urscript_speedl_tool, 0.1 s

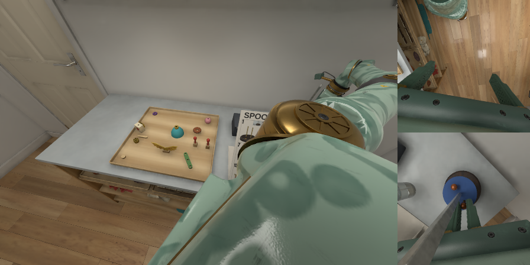R 554 416 529, -16 97 16, 71 0 70, 12. L -383 224 -133, 0 100 0, -57 0 -82, 110. Base. Head -55 48. Camera 550, 0 74 67, 100 0 0

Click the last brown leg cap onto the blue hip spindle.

speedl(in_tool([-0.002, -0.004, 0.022, 0.00, 0.00, 0.00]), a=5) # right
rq_move(255) # right
speedl(in_tool([0.000, 0.000, 0.000, 0.00, 0.00, 0.00]), a=5) # left
rq_move(0) # left
set_base([0.000, 0.000, 0.00])
set_head([0.00, 0.00])
